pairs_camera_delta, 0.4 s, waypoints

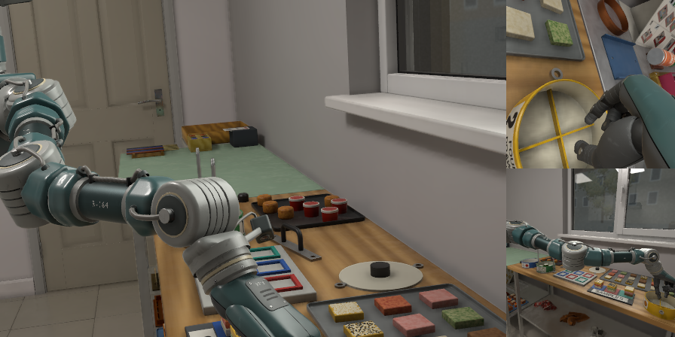R 28 244 645, -3 100 4, 82 5 -57, 12, tips 15 28 124, 16 66 126, 7 44 74, -10 41 66, -22 39 60. Base. Camera 1272, -7 -98 -18

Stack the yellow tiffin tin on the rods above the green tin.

position x=+4 y=+44 z=+11 rotation rx=+0.1 ry=+0.3 rz=+0.0 grip=+1 thumb thumb_x=+0 thumb_y=-1 thumb_z=+0 index index_x=+0 index_y=+0 index_z=+0 middle middle_x=+0 middle_y=+0 middle_z=+0 ring ring_x=+0 ring_y=+0 ring_z=+0 little little_x=+1 little_y=+0 little_z=+0 | base forward=+0 left=+0 turn_left=+0.0
